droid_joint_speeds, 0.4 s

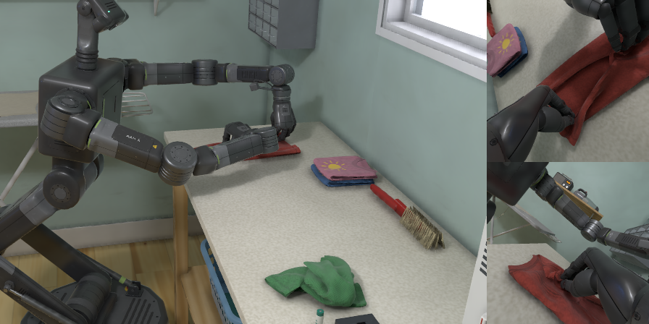R joints 75 1 -65 51 132 -86 -85, 444 139 895, -39 48 -79, -50 61 61, 0, tips 14 38 125, 20 51 126, 4 50 126, -13 47 122, -28 49 109. L joints 92 35 -76 61 87 -91 -37, 593 282 887, -22 42 -88, -41 78 47, 0, tips 13 -42 125, 20 -49 125, 4 -52 126, -13 -47 122, -28 -49 109. Torso joints 215. Base. Camera 677 -1661 1638, -9 91 -40, 99 11 3

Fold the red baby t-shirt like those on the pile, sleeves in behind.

[0.08, -0.12, -0.13, -0.18, 0.12, -0.10, -0.13, 1.00, 0.000, 0.000, 0.000, 0.000, 0.000, 0.000, 0.000, 0.000, 0.000, 0.000, 0.000, 0.000, 0.000, 0.000, 0.000, 0.00, 0.00, 0.00, 0.00, 0.00, 0.00, 0.00, 1.00, 0.000, 0.000, 0.000, 0.000, 0.000, 0.000, 0.000, 0.000, 0.000, 0.000, 0.000, 0.000, 0.000, 0.000, 0.000, 0.001, 0.000, 0.000, 0.000]
